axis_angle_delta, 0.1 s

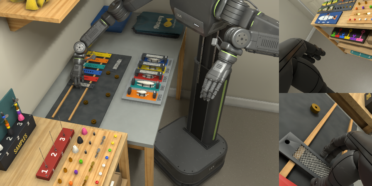R 564 -362 843, 0 2 -100, 78 63 2, 36, tips 13 13 105, 20 63 105, 6 61 105, -8 34 55, -18 33 50. L 381 389 1221, 0 0 -100, -99 -17 0, 81, tips 13 10 103, 18 -89 104, 3 -90 105, -11 -90 102, -24 -88 86. Base. Camera 1077 913 1963, -43 -60 -67, -80 60 -2

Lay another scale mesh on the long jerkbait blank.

right position: 0.0 0.0 0.0; gripper: 2.0; thumb: 0.0 1.2 -0.2; index: -0.1 -0.5 0.0; middle: -0.1 -0.2 -0.2; ring: 0.0 0.0 -0.2; little: 0.0 0.0 -0.2
left position: 0.0 0.0 0.0; rotation: 0.77 -0.64 0.03 0.1
